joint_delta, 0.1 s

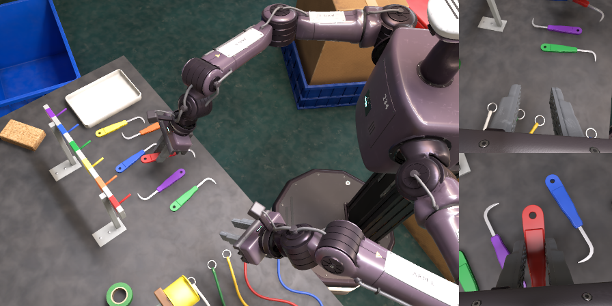R joints 84 5 -80 58 -66 -22 -68, 673 61 84, 46 21 -86, 38 -92 -2, 21. L joints 41 107 -33 129 -44 13 -90, 473 308 201, 59 -36 -72, -61 -79 -10, 32. Torso joints 614. Camera 528 615 1088, -4 -49 -87, -100 -4 7

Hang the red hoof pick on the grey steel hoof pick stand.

R482558501602587474485480
